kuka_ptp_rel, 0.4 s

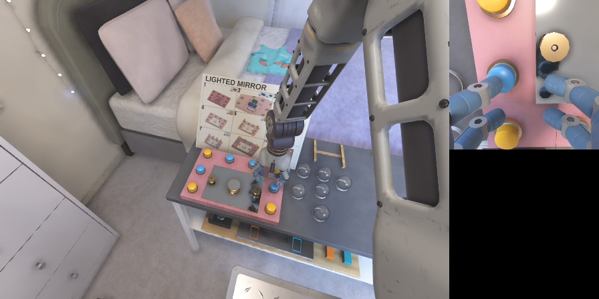R joints -23 42 123 -3 16 -64, 658 169 67, -1 -2 -100, 1 100 -2, 39, tips 18 -27 147, 18 27 147, -18 27 147, -18 -27 147. Torso joints 485. Base. Camera 247 211 672, 62 18 -76, 28 -96 0

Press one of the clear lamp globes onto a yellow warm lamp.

PTP_REL {A1 4.70, A2 -4.47, A3 2.68, A4 0.03, A5 1.81, A6 -4.72}
GRIP(58.9)
SET_thumb({thumb_x 0.1, thumb_y -3.7, thumb_z -1.0})
SET_index({index_x 0.0, index_y 5.2, index_z 0.0})
SET_middle({middle_x 0.0, middle_y 4.9, middle_z 0.0})
SET_ring({ring_x 0.0, ring_y -4.8, ring_z 0.0})
